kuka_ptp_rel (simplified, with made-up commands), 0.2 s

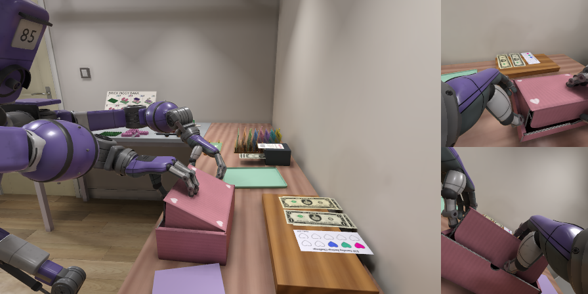R joints 144 25 -111 115 27 -81 106, 627 -20 893, 54 -1 -84, 84 -2 54, 57, tips 15 11 125, 21 83 125, 4 83 126, -13 81 122. L joints 126 48 -83 91 82 -50 60, 661 120 876, -2 -55 -83, -100 -5 5, 55, tips 13 -12 124, 22 -82 125, 4 -82 125, -13 -83 122. Torso joints 242. Base. Camera 773 -531 1170, -10 95 -29, 100 10 0

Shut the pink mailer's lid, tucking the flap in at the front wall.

R: PTP_REL {A1 1.27, A2 0.31, A3 2.12, A4 -2.22, A5 8.98, A6 2.78, A7 -4.62}
R: GRIP(58.8)
R: SET_thumb({thumb_x 0.0, thumb_y -3.3, thumb_z 0.1})
R: SET_index({index_x 0.0, index_y 2.1, index_z 0.0})
R: SET_middle({middle_x 0.0, middle_y 2.5, middle_z 0.0})
R: SET_ring({ring_x 0.0, ring_y 2.6, ring_z 0.0})
L: PTP_REL {A1 2.39, A2 3.34, A3 -0.16, A4 3.03, A5 0.02, A6 -0.67, A7 0.51}
L: GRIP(45.5)
L: SET_thumb({thumb_x 1.6, thumb_y -4.5, thumb_z 0.4})
L: SET_index({index_x -0.5, index_y 3.5, index_z 0.0})
L: SET_middle({middle_x 0.0, middle_y 3.5, middle_z 0.0})
L: SET_ring({ring_x 0.0, ring_y 3.8, ring_z 0.0})
